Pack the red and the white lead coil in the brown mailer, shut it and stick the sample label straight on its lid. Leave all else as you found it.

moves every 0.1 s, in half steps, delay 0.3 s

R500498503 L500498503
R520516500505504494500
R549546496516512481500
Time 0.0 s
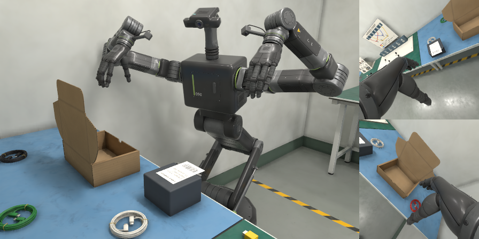C518 R440552522500600500442500418096t515488623i521606624m504606625r487607622l472604602e417535606 L557547464500600500558500582096t515512623i521394624m504394625r487393622l472396602e631546502

R570568493522518473500
R577574490524520472500
R578574491524520472500 L500496503
R578572494524520472500
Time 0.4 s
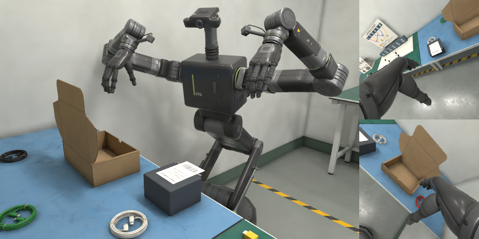C518 R449561521512599509437514423096t515488623i521606624m504606625r487607622l472604602e419536599 L557547464500600500558500582096t515512623i521394624m504394625r487393622l472396602e631546502

R580566500524520472500e522516456
R585558507525520474500e526504458
R590550510526522475500e528512457
R592548513528524477500
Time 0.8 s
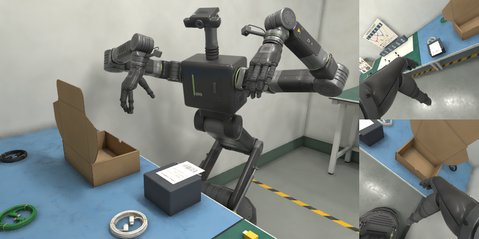C518 R466576519534591523433540438096t515488623i521606624m504606625r487607622l472604602e424542588 L557547464500600500558500582096t515512623i521394624m504394625r487393622l472396602e631546502

R594546515528524477500
R595542517529524476500
R599532519531526474500
R600520520532528473500
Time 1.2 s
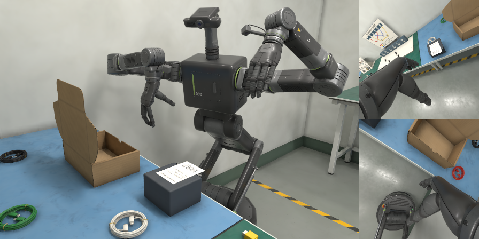C518 R487587522553578532433562460096t515488623i521606624m504606625r487607622l472604602e430546578 L557547464500600500558500582096t515512623i521394624m504394625r487393622l472396602e631546502

R600510520531528472500
R602506519533530470500
R595496517533530470500
R586482511533530470500
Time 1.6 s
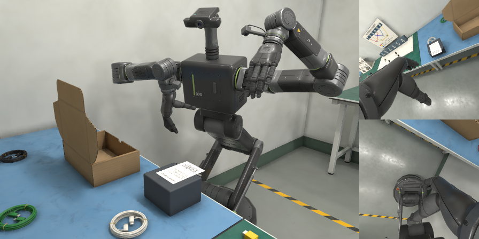C518 R509591525574558536442581490096t515488623i521606624m504606625r487607622l472604602e437554570 L557547464500600500558500582096t515512623i521394624m504394625r487393622l472396602e631546502

R575470504533532470500
R573464501534532469500
R569460499533532468500e516528491
R565458497533532468500
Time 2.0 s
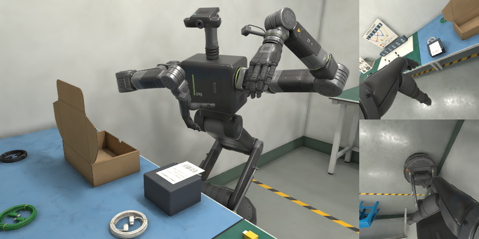C518 R528587527591532528461590522096t515488623i521606624m504606625r487607622l472604602e442561566 L557547464500600500558500582096t515512623i521394624m504394625r487393622l472396602e631546502

R552454489532532469500
R537450480534532469500
R523444470534532469500
R518442467534532469500
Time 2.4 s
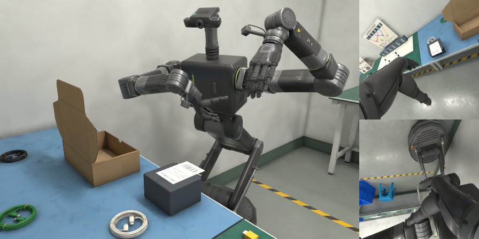C518 R542578524599506510490586549096t515488623i521606624m504606625r487607622l472604602e445567564 L557547464500600500558500582096t515512623i521394624m504394625r487393622l472396602e631546502

R516440465533532470500
R515438464534532469500
R512440463533530468500
R510444463534530469500
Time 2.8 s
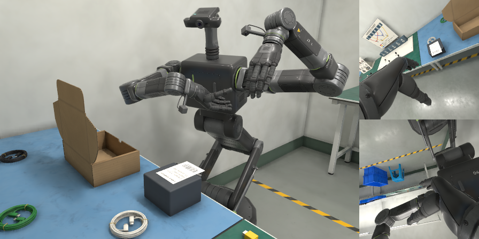C518 R546567517598487488518572567096t515488623i521606624m504606625r487607622l472604602e446571564 L557547464500600500558500582096t515512623i521394624m504394625r487393622l472396602e631546502

R496446458534532469500
R478452454534532469500
R462458449534530469500
R455462446534530469500
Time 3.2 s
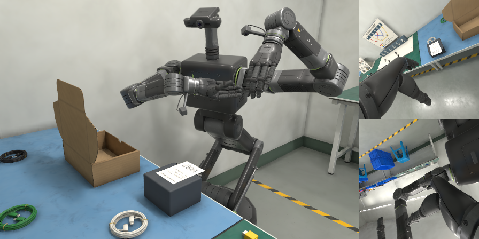C518 R548553506586471458551543575096t515488623i521606624m504606625r487607622l472604602e447577565 L557547464500600500558500582096t515512623i521394624m504394625r487393622l472396602e631546502

R454462445534530469500
R454462445534530469500
R452460443534530469500
R453460443534530469500
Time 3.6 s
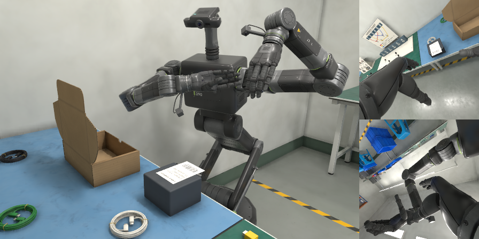C518 R540546495570468436571514569096t515488623i521606624m504606625r487607622l472604602e445580567 L557547464500600500558500582096t515512623i521394624m504394625r487393622l472396602e631546502

R451462444534530469500
R449466448534530469500
R441478454534530469500
R431494464534530469500
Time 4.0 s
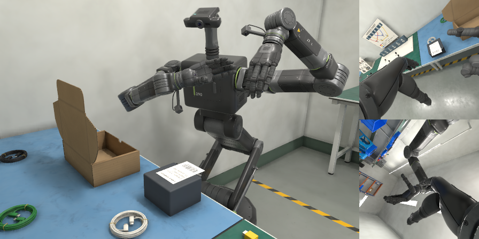C518 R529538481547474416583481552096t515488623i521606624m504606625r487607622l472604602e444580568 L557547464500600500558500582096t515512623i521394624m504394625r487393622l472396602e631546502

R421508471534532469500
R418514474534530469500
R419514475534530469500
R416514475534530469500
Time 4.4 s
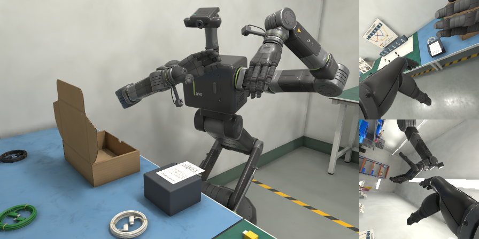C518 R515536471523490403584452525096t515488623i521606624m504606625r487607622l472604602e440577570 L557547464500600500558500582096t515512623i521394624m504394625r487393622l472396602e631546502

R416514475534530469500
R415516473534530469500
R415514473534530469500
R414514472536530471500
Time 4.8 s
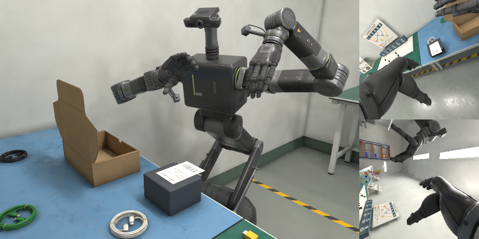C518 R494541464499516401570429488096t515488623i521606624m504606625r487607622l472604602e433572575 L557547464500600500558500582096t515512623i521394624m504394625r487393622l472396602e631546502

R420518483534530472500
R424522499536530471500
R432530519537530472500
R436534535537530472500
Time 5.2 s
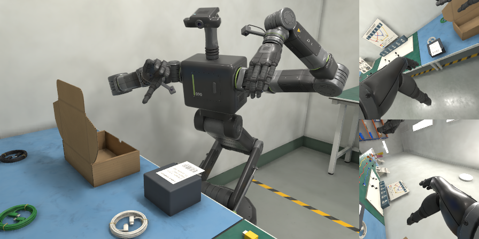C518 R476546459485542411547423456096t515488623i521606624m504606625r487607622l472604602e430563577 L557547464500600500558500582096t515512623i521394624m504394625r487393622l472396602e631546502

R439540545537532472500
R442542549538532474500
R442542549538530474500
R440542547538530474500
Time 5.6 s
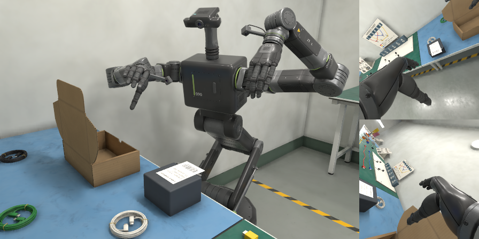C518 R461555465479568430518432429096t515488623i521606624m504606625r487607622l472604602e426557582 L557547464500600500558500582096t515512623i521394624m504394625r487393622l472396602e631546502

R438542547538530474500
R438542547538530474500
R438544547538530474500
R438546547538532474500e496490508
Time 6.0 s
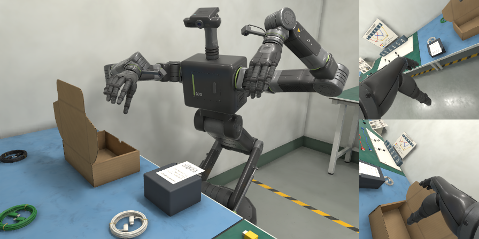C518 R451564475480586452493450414096t515488623i521606624m504606625r487607622l472604602e424556585 L557547464500600500558500582096t515512623i521394624m504394625r487393622l472396602e631546502

R454532535527524480500
R478512517513512490500
R496500505503502498500
hold
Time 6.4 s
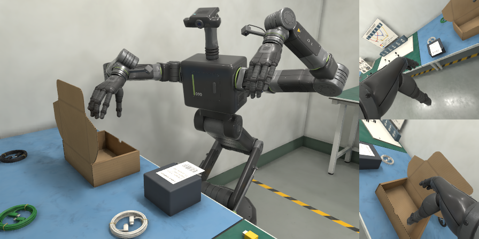C518 R438575485491598481466479409096t515488623i521606624m504606625r487607622l472604602e422554588 L557547464500600500558500582096t515512623i521394624m504394625r487393622l472396602e631546502

hold
Re502514493
Re506536488
Re511550482
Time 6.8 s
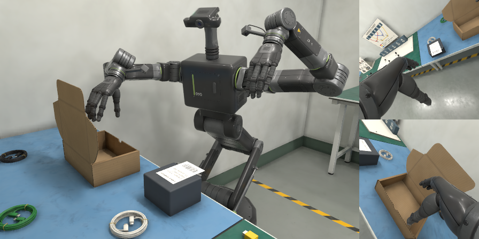C518 R437576486493598484463482409096t515488623i521606624m504606625r487607622l472604602e422554588 L557547464500600500558500582096t515512623i521394624m504394625r487393622l472396602e631546502

Re514554479
Re519554478
Re522552479
Re525548476
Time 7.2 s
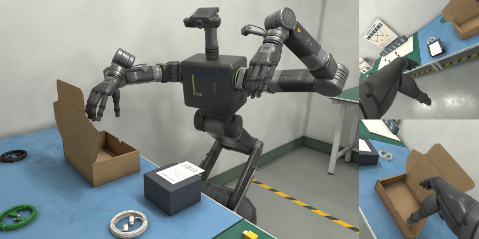C518 R437575486493598484463482409096t515488623i521606624m504606625r487607622l472604602e423560586 L557547464500600500558500582096t515512623i521394624m504394625r487393622l472396602e631546502

Re524544479
hold
hold
hold
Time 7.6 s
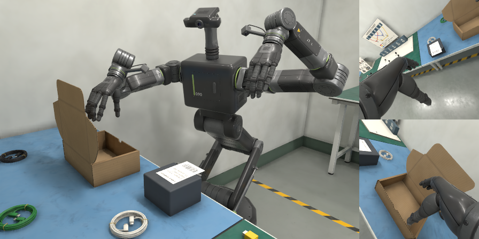C518 R437576486493598484463482409096t515488623i521606624m504606625r487607622l472604602e428573581 L557547464500600500558500582096t515512623i521394624m504394625r487393622l472396602e631546502

hold
R500498503
R501498504 B501501499
R502498506500498500500 B502503497
R504498505 B503504496
R506498505500498500500 B504504496
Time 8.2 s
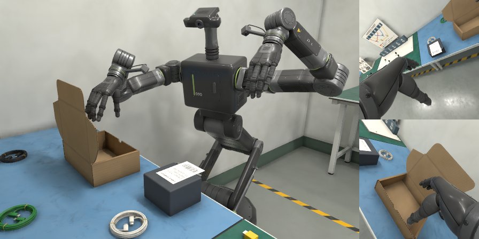C518 R437576486493598484463482409096t515488623i521606624m504606625r487607622l472604602e429574580 L557547464500600500558500582096t515512623i521394624m504394625r487393622l472396602e631546502

R506498508 B504505495
R504498509500498500500 B505506494
R507498510 B506506493
R510498510500496500500 B506507493
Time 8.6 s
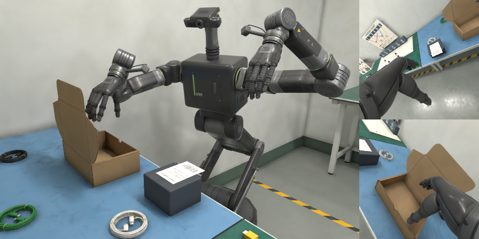C518 R437576486492598484463482409096t515488623i521606624m504606625r487607622l472604602e429574580 L556547462500600500559500581096t515512623i521394624m504394625r487393622l472396602e630546498

R507500512 B506508492
R510496513500496500500 B507508491
R512496511500496500500 B508509490
R510498512500496500500 B509510490
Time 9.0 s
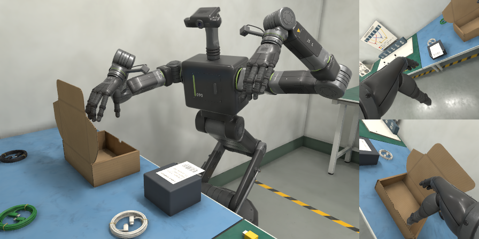C518 R437576486492598484463482409096t515488623i521606624m504606625r487607622l472604602e428575580 L553547458500600500561500580096t515512623i521394624m504394625r487393622l472396602e629546493

R510498512500496500500 B509510489
R513498512500494500500 B510510489
R513498515 B510511488
R513498515499496498500 B510512488
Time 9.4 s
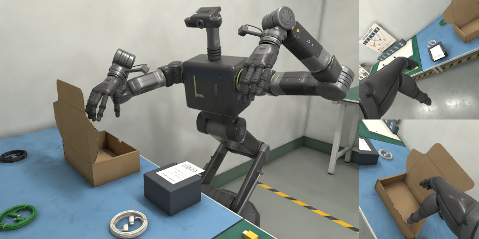C518 R437575486492598484463482409096t515488623i521606624m504606625r487607622l472604602e428575579 L550547452500600500563500578096t515512623i521394624m504394625r487393622l472396602e626546485

R513498515500494500500 B510512487
R516498515500494500500 B511512487
R515498516500494500500 B511513487
R515498516 B511513486
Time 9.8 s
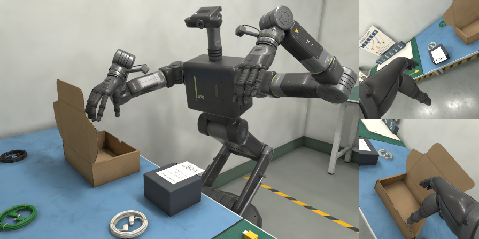C518 R437576486492598484463482409096t515488623i521606624m504606625r487607622l472604602e428576579 L546547447500600500565500576096t515512623i521394624m504394625r487393622l472396602e624546478

R515498516501494499500 B511513486
R517496517500494500500 B512513486
R514498517500494500500 B512513486
R514498517500494500500 B512513486
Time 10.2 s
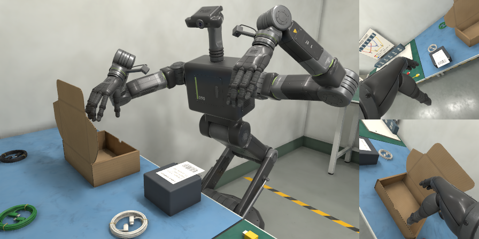C518 R437575487492598484463482409096t515488623i521606624m504606625r487607622l472604602e428578578 L540547439500600500569500573096t515512623i521394624m504394625r487393622l472396602e619546466

R513498515 B512513486
R516498515500494500500 B511513486
R516498515500494500500 B511513487
R515498516499494499500 B511513487
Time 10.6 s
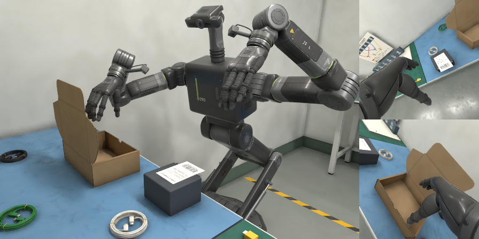C518 R437576487492598484463482409096t515488623i521606624m504606625r487607622l472604602e428578577 L535547432500600500572500570096t515512623i521394624m504394625r487393622l472396602e615546455

R515498516499494499500 B511512487
R514498515 B510512487
R514496514500496500500 B510511488
R514496514500496500500 B510511488
